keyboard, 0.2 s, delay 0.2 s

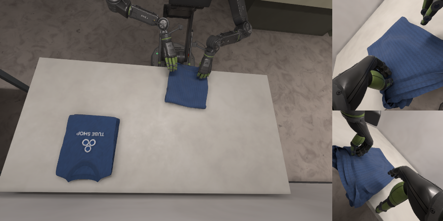R 118 847 600, 8 98 -19, 35 -21 -91, 96, tips 15 -13 123, 21 106 124, 4 106 125, -13 107 122, -28 104 102. L 311 895 561, 2 99 10, 17 -11 98, 8, tips 15 -35 124, 21 -58 125, 4 -59 125, -12 -59 122, -27 -61 109. Base. Camera 1740, 9 95 31, 100 -10 0

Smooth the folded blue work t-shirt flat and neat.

L> d1 f4 x1
